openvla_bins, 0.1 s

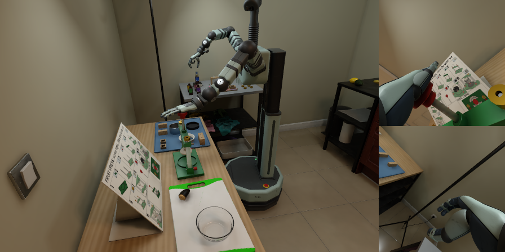R 40 -487 1795, 1 93 36, -99 5 -10, 40, tips 12 13 104, 20 66 105, 6 66 105, -8 34 55. L -58 -14 1026, -38 90 24, 83 21 52, 25, tips 46 -87 62, 22 -121 81, 4 -128 85, -15 -121 82. Base. Camera 1529, -7 -89 -45

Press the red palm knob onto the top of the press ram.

128 128 128 128 128 128 126 128 128 128 128 128 128 128 128 128 128 128 128 128 133 131 128 128 128 81 128 128 128 128 128 128 128 128 128 128 128 128 128 128 128
